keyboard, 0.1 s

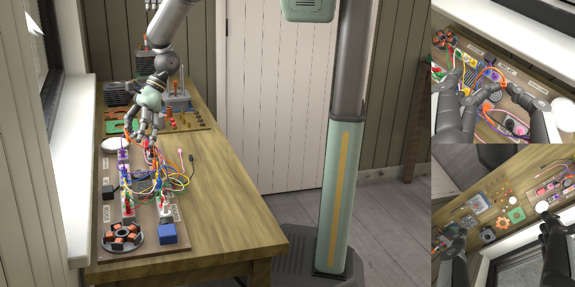R -189 231 1641, 0 100 0, -24 0 -97, 126, tips 0 -75 145, 23 74 147, 0 74 147, -23 74 147. L -251 535 1209, -46 77 -44, -67 3 74, 5, tips 0 13 144, 23 -77 145, 0 -10 145, -23 -79 144. Base. Camera 686, 0 43 90, 100 1 0

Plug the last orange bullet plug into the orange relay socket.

L> a3 f13 s4 k1 e3 j2 x5
